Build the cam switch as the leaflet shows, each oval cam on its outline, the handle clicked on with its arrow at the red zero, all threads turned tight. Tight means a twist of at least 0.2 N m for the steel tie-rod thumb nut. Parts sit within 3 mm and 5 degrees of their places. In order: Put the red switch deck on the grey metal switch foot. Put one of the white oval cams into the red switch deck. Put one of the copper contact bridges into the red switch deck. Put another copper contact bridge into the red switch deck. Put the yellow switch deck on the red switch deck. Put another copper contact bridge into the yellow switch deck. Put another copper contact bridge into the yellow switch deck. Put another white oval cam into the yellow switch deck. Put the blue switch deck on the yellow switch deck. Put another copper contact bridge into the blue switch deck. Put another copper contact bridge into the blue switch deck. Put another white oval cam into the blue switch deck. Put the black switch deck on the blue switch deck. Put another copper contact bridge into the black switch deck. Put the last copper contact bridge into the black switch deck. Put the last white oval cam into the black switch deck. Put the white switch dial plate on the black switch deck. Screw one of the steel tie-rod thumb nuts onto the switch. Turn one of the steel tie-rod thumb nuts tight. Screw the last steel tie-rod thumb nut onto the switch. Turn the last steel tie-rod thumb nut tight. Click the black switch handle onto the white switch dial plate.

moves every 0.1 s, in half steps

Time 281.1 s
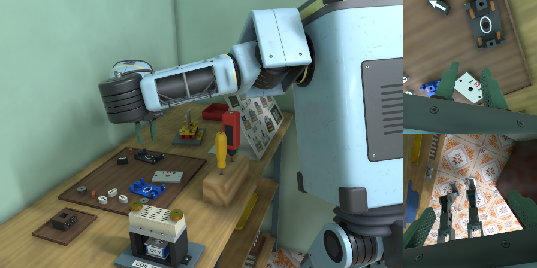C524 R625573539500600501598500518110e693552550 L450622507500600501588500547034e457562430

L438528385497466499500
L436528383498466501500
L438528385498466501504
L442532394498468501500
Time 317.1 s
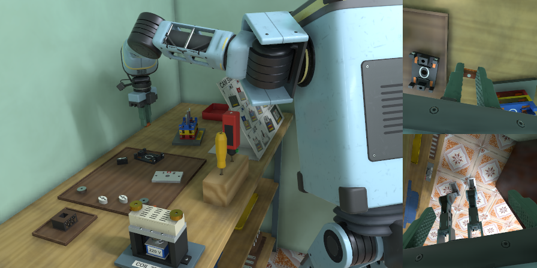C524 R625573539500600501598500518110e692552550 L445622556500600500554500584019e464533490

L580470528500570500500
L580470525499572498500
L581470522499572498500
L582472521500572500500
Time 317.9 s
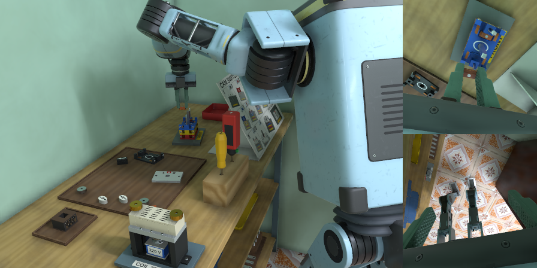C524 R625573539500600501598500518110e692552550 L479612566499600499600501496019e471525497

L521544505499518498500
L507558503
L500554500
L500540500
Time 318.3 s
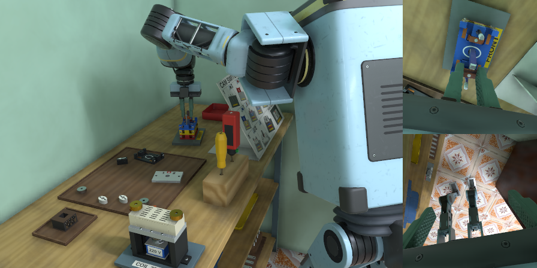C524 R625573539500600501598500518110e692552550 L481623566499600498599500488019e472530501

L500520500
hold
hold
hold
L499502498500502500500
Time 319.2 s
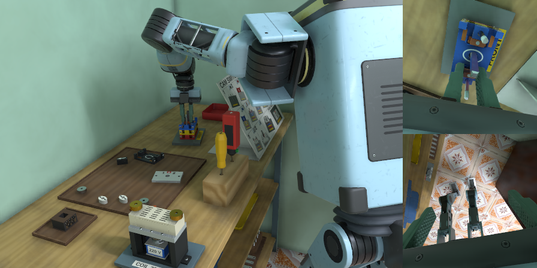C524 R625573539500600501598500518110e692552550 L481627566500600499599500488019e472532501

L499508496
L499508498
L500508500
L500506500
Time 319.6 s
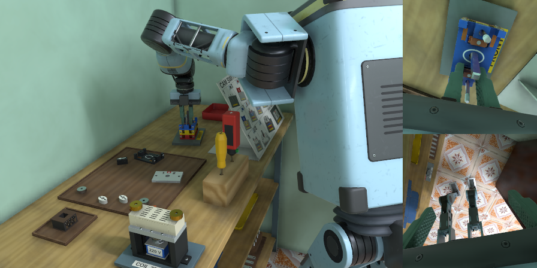C524 R625573539500600501598500518110e692552550 L481629565500600499599500488019e472533501

L500506500
L500506500
hold
L500504500
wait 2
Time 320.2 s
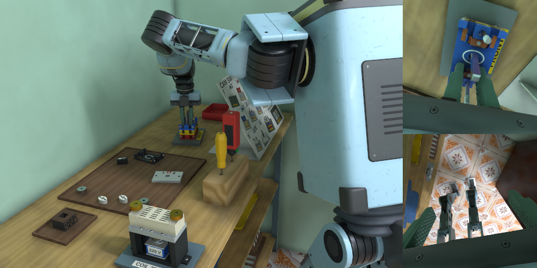C524 R625573539500600501598500518110e692552550 L481629565500600499599500488019e472534501

L500500500
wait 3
L500500500500500500504
hold
hold
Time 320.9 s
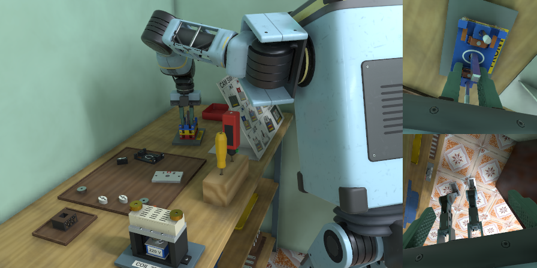C524 R625573539500600501598500518110e692552550 L481629565500600499599500488023e472534501

hold
L500496500
L500482500
L500466500
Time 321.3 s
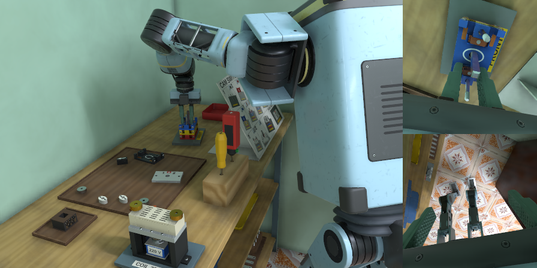C524 R625573539500600501598500518110e692552550 L481627565500600499599500488023e472533501

L500448500
L501436497
L499432498
L493442486500504500500
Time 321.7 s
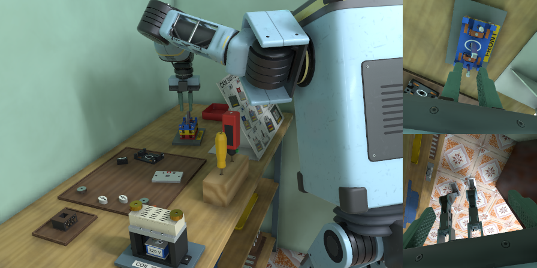C524 R625573539500600501598500518110e692552550 L481613565500600499599500487023e470527497

L477462460498508501500
L461484430498510501503
L448506407500512500500
L438520392500514500500
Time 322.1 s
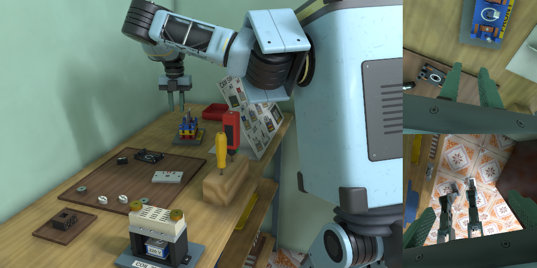C524 R625573539500600501598500518110e692552550 L472611548499600499598500479026e463525482

L435524385500516500500
L437526383500518500504
L439526387500516500500
L439524391498516501500
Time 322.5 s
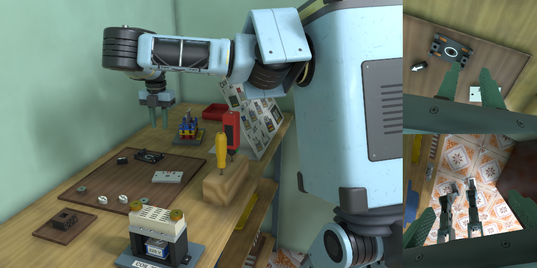C524 R625573539500600501598500518110e692552550 L459616524500600500594500467030e454537454

L443526396498516501500e501626375
L444526398497514499503e521626386
L441524390497514499500e537610395
L438524385498516501500e547590402
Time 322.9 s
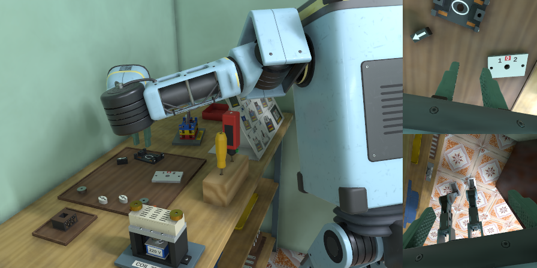C524 R625573539500600501598500518110e692553550 L447622501501600500590500456033e458563428

L436526383498516501500e550562410
L435528382498516501503
L435526385498516501500
L436526386498516501500
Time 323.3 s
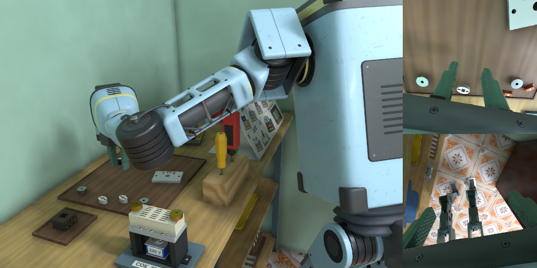C524 R625573539500600501598500518110e692553550 L433628477500600500583500445036e468574410

L443528396498514501500
L451534412500512500500
L467536442500508500500
L485532474
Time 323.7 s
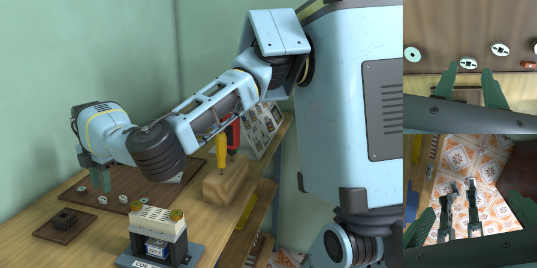C524 R625573539500600501598500518110e692552550 L425635461501600500579500439036e475577403

L494520492498502501500
hold
hold
L499508503
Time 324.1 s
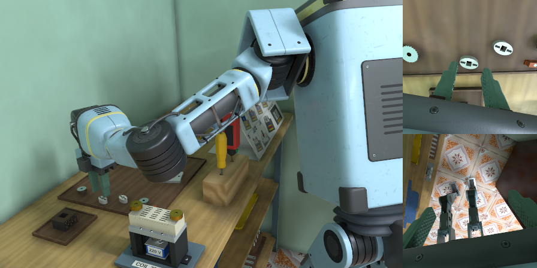C524 R625573539500600501598500518110e692552550 L424637460500600500578500438036e475577403

L499516506
L499522506
L499526503
L500524500
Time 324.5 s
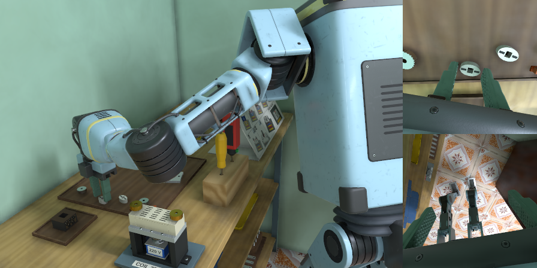C524 R625573539500600501598500518110e692552550 L424642461500600500579500438036e474578404

L500520500
hold
hold
L500500500500500500491
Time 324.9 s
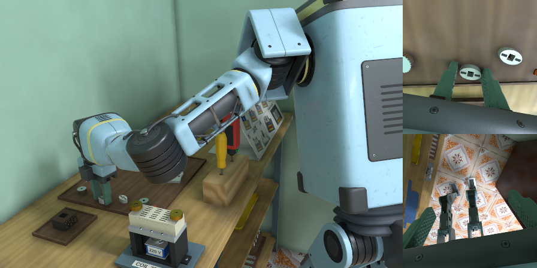C524 R625573539500600501598500518110e692552550 L424644461500600500579500438036e475579404

hold
hold
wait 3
L500486500
L501470502
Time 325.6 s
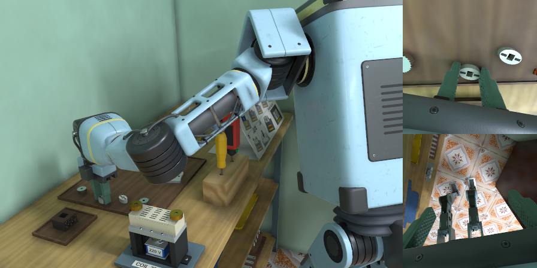C524 R625573539500600501598500518110e692552550 L424643461500600500579500438030e475578404

L505452507500498500500
L511444519500496500500
L526448548500494500500
L541458576500490500500
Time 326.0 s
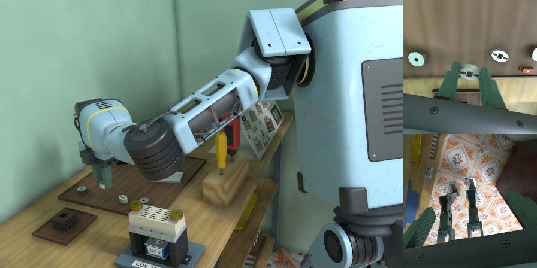C524 R625573539500600501598500518110e692552550 L427632466500600500580500440030e473576405

L549468600500486500500e465484544
L556476609500484500500
L558478613500484500500
L560478614500484500500
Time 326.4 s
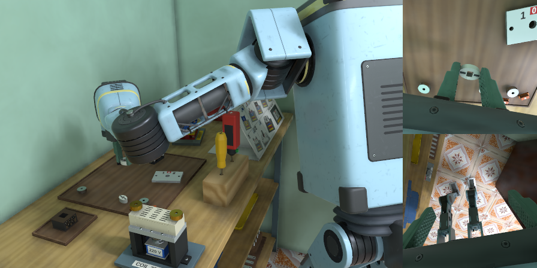C524 R625573539500600501598500518110e692552550 L439626489500600500586500450030e464572416

L560476614502486499500
L560476614502486499500
L555478608502486499500
L550480597502486499500e475368607
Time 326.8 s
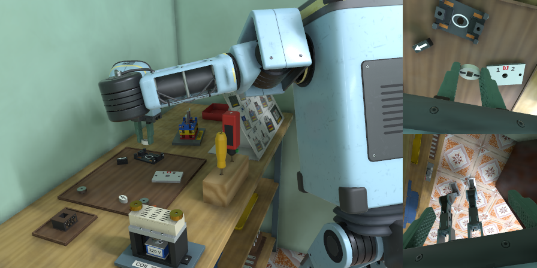C524 R625573539500600501598500518110e692552550 L451621513500600499591500459030e454555437

L552478600502486499500e489372622
L556478609502484499500e509394632
L562478618502484499500e525422638
L563478619502486499500
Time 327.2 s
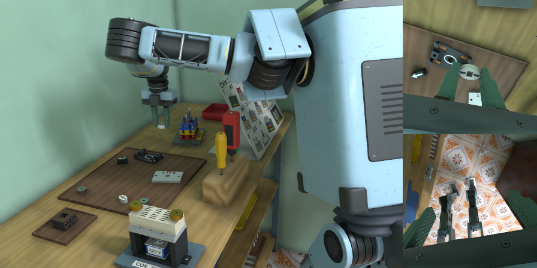C524 R625572539500600501598500518110e692552550 L463616535500600499595500470030e456531465

L565482615502486499500
L562478615502484499500
L558480606502486499500
L554490596502488499500
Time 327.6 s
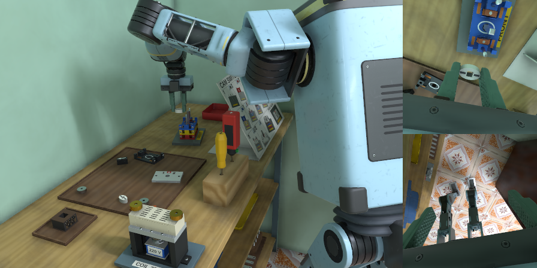C524 R625573539500600501598500518110e692552550 L476612559500600499598500481030e467525491

L537504572502490499500
L521516541
L508516519501498502500
hold
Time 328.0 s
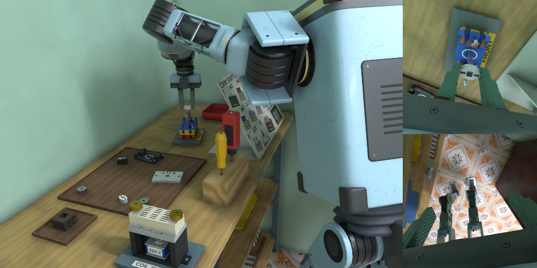C524 R625573539500600501598500518110e692552550 L482614570500600499599500486030e474527501

hold
hold
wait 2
L500502500
L500504500
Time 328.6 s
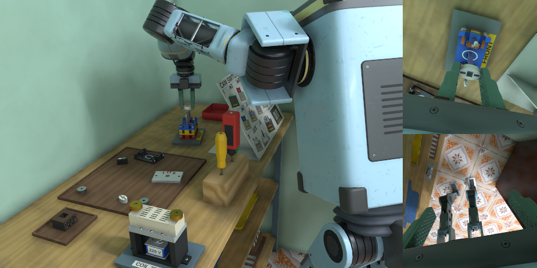C524 R625573539500600501598500518110e692552550 L482614570500600500599500486030e474527501

L500508500
L500508500
L500510500
L499510498
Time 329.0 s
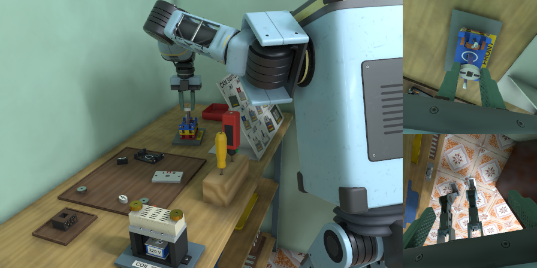C524 R625573539500600501598500518110e692552550 L482616570500600500599500486030e474527502

L499510498
L500508500
L500504500
L500502500
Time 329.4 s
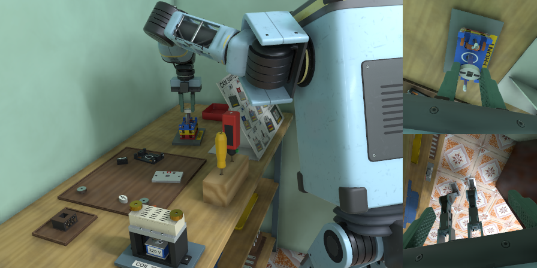C524 R625573539500600501598500518110e692552550 L482618570500600500599500486030e474528502

hold
hold
L500512500
L500528500
L500542500
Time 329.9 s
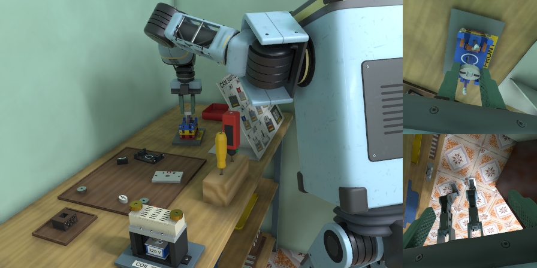C524 R625573539500600501598500518110e692552550 L482621570500600500599500486030e474530503

L500546500
L500538500
L500524500
L500516500
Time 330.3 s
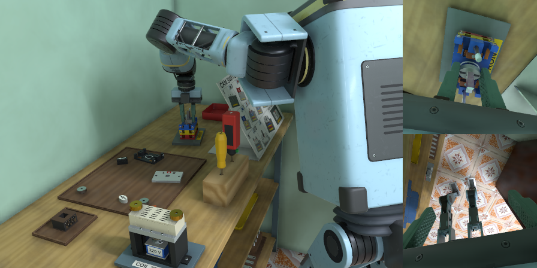C524 R625573539500600501598500518110e692552550 L482628570499600500599500486030e475534505

L500514500
hold
hold
hold
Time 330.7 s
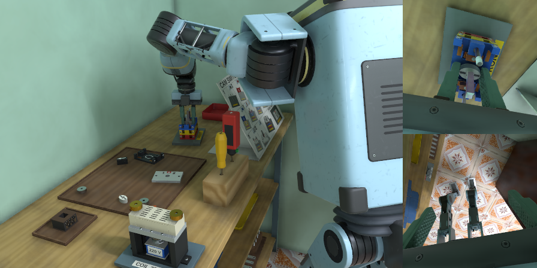C524 R625573539500600501598500518110e692552550 L482630570500600500599500486030e475535505

L500500500500500500505
hold
hold
hold
L500492500
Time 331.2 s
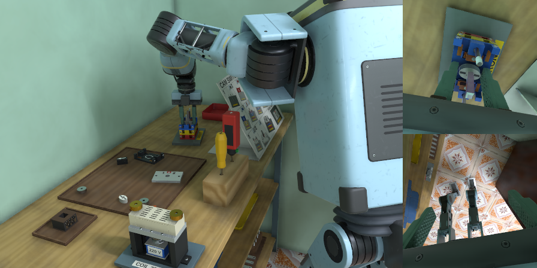C524 R625573539500600501598500518110e692552550 L482630570500600500599500486035e475535505

L500478500
L500460500
L500444500
L499436498
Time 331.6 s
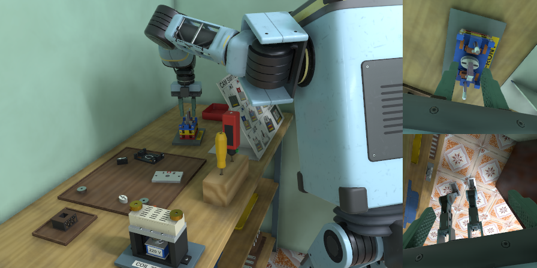C524 R625573539500600501598500518110e692552550 L482620570500600500599500486035e474530503

L499434498
L492446488500504500508
L476468468500508500500
L456500443500514500515
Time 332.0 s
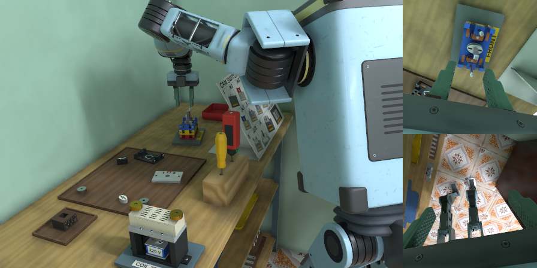C524 R625573539500600501598500518110e692552550 L478611566499600500598501482050e471525497

L439526423499520498500
L429542411500524500516
L426550407500526500500
L427552405498526501517
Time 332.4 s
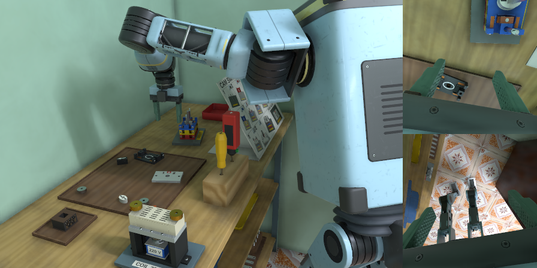C524 R625573539500600501598500518110e692553550 L463620546500600500593500464080e461529480

L427552405498526501500
L431552411500524500512
L442554423500520500500
L458550446498514501500
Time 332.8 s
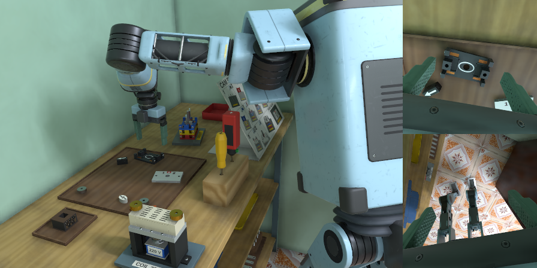C524 R625573539500600501598500518110e692552550 L450632528500600500586500449099e455537463

L478542472498508501500
L492528491
hold
hold
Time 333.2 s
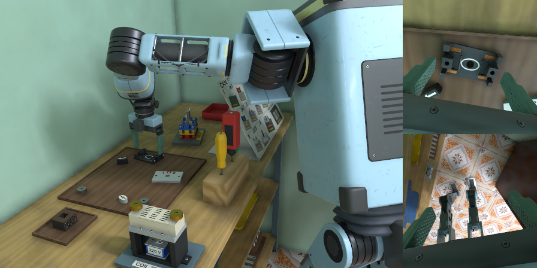C524 R625573539500600501598500518110e692552550 L448637526500600500585500447099e454539462

hold
L500506500
L500514500
L499522498
L499524498
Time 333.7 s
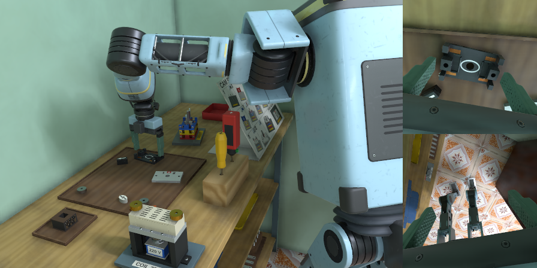C524 R625573539500600501598500518110e692552550 L448639526500600500585500447099e454540464

L502522499
L502516499
L500510500
hold
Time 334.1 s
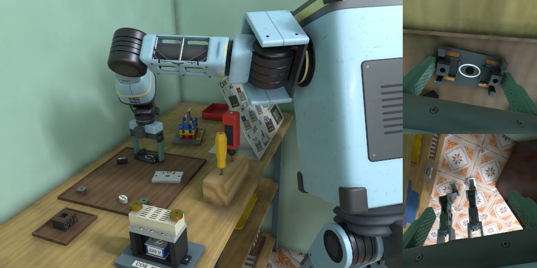C524 R625573539500600501598500518110e692552550 L448643526500600500585500447099e455540466

hold
L500498500500500500487
hold
L500500500
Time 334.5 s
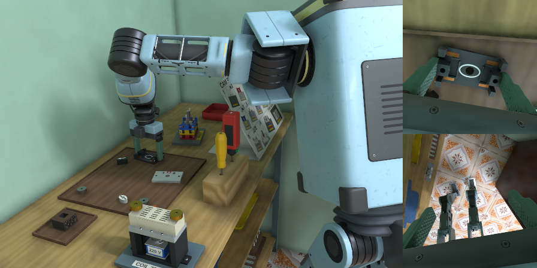C524 R625573539500600501598500518110e692552550 L448643526500600500585500447089e455540466

hold
hold
L500500500500500500496
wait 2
L500486500
L500468500500498500500
L503448505500494500500
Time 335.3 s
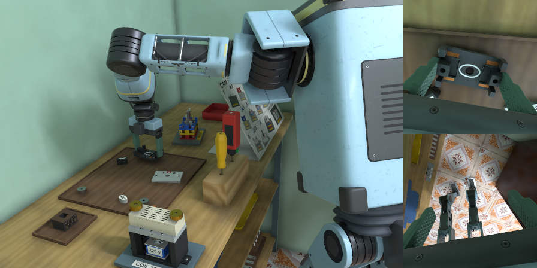C524 R625573539500600501598500518110e692552550 L448638526500600500586500448089e454540464

L510436510500486500500
L522428528500464500500
L532426543500442500500
L540430555500432500500
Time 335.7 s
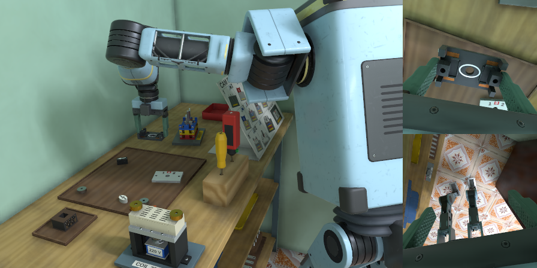C524 R625573539500600501598500518110e692552550 L453623533500600500597500477089e455535463

L543440555500430500500e513468544
L544446557500428500500
L543454555499428498500
L544462557501428497500
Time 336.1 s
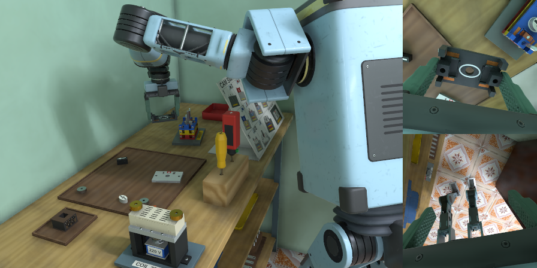C524 R625573539500600501598500518110e692552549 L463612545500600499595500531089e459527474

L544472557502428499500
L543480555500428500500
L541488556500426500500
L541496556502428499500
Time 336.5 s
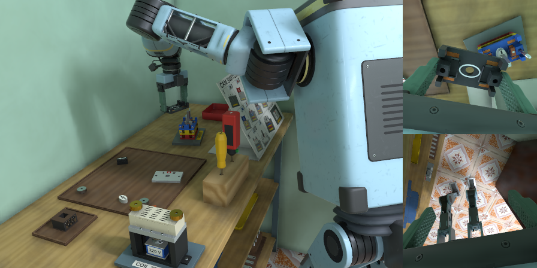C524 R625573539500600501598500518110e692552549 L472608558500600499565500576089e465522486

L543502558502428499500
L542510554500430500500
L539516549500436500500
L527522535502454499500
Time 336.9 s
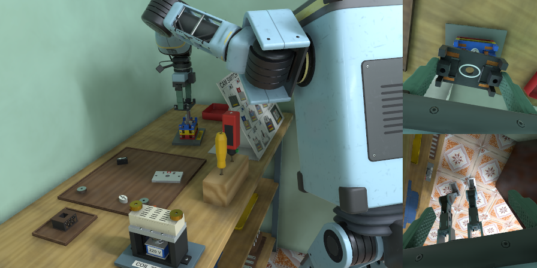C524 R625573539500600501598500518110e692552549 L480611569501600499522500598089e474521499

L514524520502476499500e508520519
L506516508500490500500e499518506
L501506502500496500500e498508501
hold
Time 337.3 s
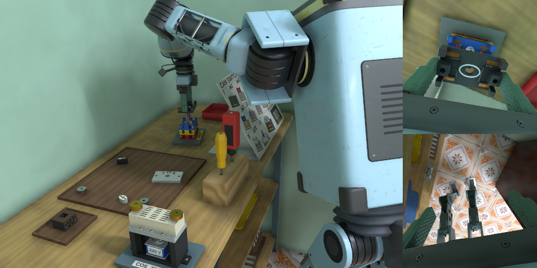C524 R625573539500600501598500518110e692552550 L481613570501600500514500599089e475524502

hold
hold
hold
L499500498
L499502498499500503500
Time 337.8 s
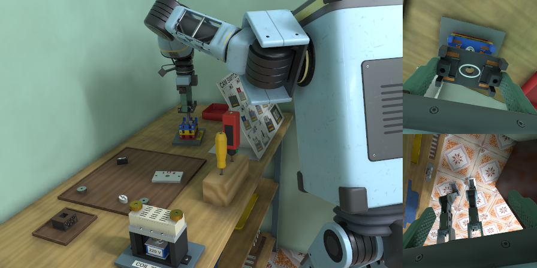C524 R625573539500600501598500518110e692552549 L481614570501600500514500599089e475524502

L499506498
L500508500
L500510500
L500510500501498502500
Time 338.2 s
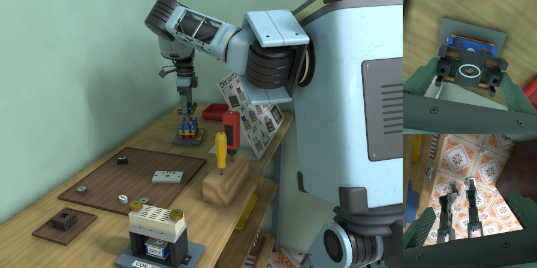C524 R625573539500600501598500518110e692552549 L481615570500600500514500599089e475525502

L500512500
L500512500
L500510500
L500510500
